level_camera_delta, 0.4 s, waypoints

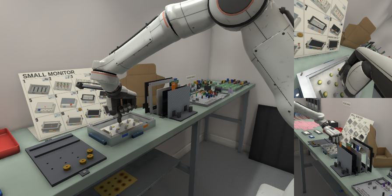R -129 295 755, 2 99 14, 20 -15 97, 0, tips 30 62 114, 25 67 176, 9 62 106, -14 57 94, -31 55 85. Base. Camera 339, 0 25 97, 100 2 0

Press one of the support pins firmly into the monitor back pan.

R502516498500500500500t500500500i499501501m500500500r500500500l500500500 B500500500
